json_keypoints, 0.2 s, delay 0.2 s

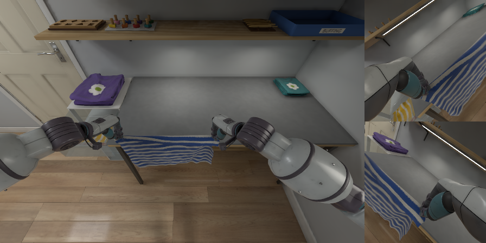R 563 -159 937, 16 5 -99, 95 28 17, 0, tips 24 48 155, 30 59 154, 10 58 154. L 563 300 937, 16 -5 -99, -95 28 -16, 0, tips 17 -51 153, 29 -58 153, 3 -61 155. Base. Head 0 49. Camera 163 0 1492, 66 0 -75, 0 -100 0
{"right": {"points": [543.6, -165.4, 1054.8, 553.4, -162.2, 934.8, 572.3, -156.6, 938.2], "thumb": [23.6, 47.8, 154.7], "index": [30.3, 59.2, 153.9], "middle": [9.7, 58.3, 153.6]}, "left": {"points": [544.7, 306.3, 1055.4, 553.9, 302.6, 935.4, 572.9, 297.1, 938.7], "thumb": [17.4, -51.2, 153.5], "index": [29.4, -58.1, 153.4], "middle": [3.0, -61.3, 154.7]}, "base": [0.0, 0.0, 0.000], "head": [-0.001, 0.850]}

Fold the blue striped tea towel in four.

{"right": {"points": [563.5, -162.8, 1021.0, 567.3, -161.5, 900.6, 586.7, -156.4, 903.0], "thumb": [27.1, 91.0, 134.0], "index": [28.0, 35.6, 141.9], "middle": [6.6, 47.5, 147.0]}, "left": {"points": [564.8, 303.5, 1022.7, 568.1, 301.6, 902.3, 587.3, 296.5, 904.6], "thumb": [26.2, -91.3, 133.8], "index": [28.3, -35.2, 141.8], "middle": [6.7, -49.4, 147.9]}, "head": [0.000, 0.848]}
